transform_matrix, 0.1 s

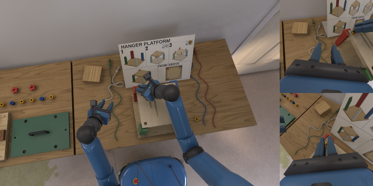R 594 23 1064, 46 52 -72, 76 -66 0, 12. L 537 195 1074, 69 -33 -64, -43 -90 0, 34. Base. Camera 264 70 1940, 33 -5 -94, -16 -99 -1
right matrix: 0.471 0.756 0.455 0.594 0.548 -0.655 0.521 0.023 0.692 0.004 -0.722 1.064; gripper: 0.012
left matrix: 0.582 -0.427 0.692 0.537 -0.276 -0.904 -0.326 0.195 0.765 -0.001 -0.644 1.074; gripper: 0.034
base: 0.000 0.000 0.000

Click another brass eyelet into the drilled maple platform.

right matrix: 0.470 0.756 0.456 0.595 0.547 -0.655 0.521 0.023 0.692 0.004 -0.722 1.063
